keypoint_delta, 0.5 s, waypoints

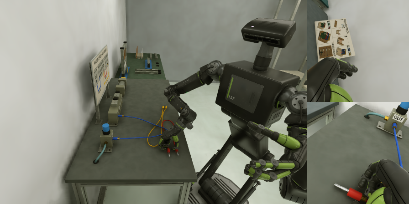R 112 694 699, 3 95 -31, -100 2 -5, 14, tips 17 26 107, 18 67 107, 6 44 75, -10 40 66, -21 39 60. L 248 279 312, -94 -13 32, 34 -25 91, 96, tips 15 12 123, 21 -106 124, 4 -106 125, -13 -107 122, -28 -104 102. Base. Camera 1540, 2 49 87, 100 -4 0

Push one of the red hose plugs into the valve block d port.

R503471552493490470493488470t500501499i500500500m500500500r500500500l500500500 L500499501500501500500501500 B500500500
